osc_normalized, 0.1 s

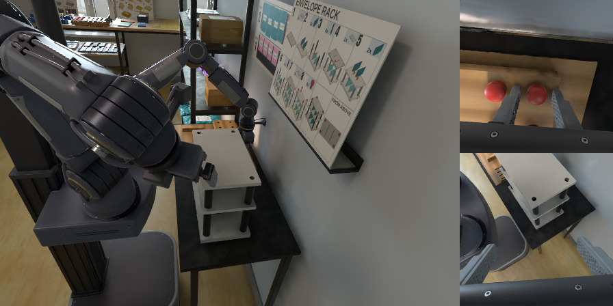R 263 -373 446, 27 52 -81, 89 -46 0, 110. L 574 225 50, 0 0 -100, 1 -100 0, 42. Base. Camera 250 -751 772, 21 78 -59, 98 -19 9

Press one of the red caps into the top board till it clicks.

[0.000, 0.000, 0.000, 0.000, 0.000, 0.000, -1.00, 0.000, 0.000, 0.000, 0.003, 0.003, -0.001, 0.96, 0.000, 0.000, 0.000]
